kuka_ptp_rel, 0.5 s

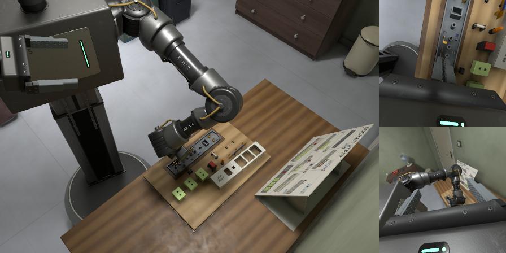R joints 103 32 -48 143 -50 -1 -37, 310 21 692, 7 95 -29, 99 -10 -8, 110. L joints 72 24 -131 116 -75 -27 114, 297 314 74, -11 36 -93, 96 29 0, 5. Torso joints 886. Camera 862 21 1157, -51 29 -81, 45 89 3

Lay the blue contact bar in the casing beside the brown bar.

R: PTP_REL {A1 -0.19, A2 0.34, A3 0.14, A4 0.25, A5 0.11, A6 0.09, A7 -0.03}
L: PTP_REL {A1 2.45, A2 14.96, A3 0.23, A4 -6.17, A5 5.84, A6 -0.77, A7 -22.61}
L: GRIP(14.2)
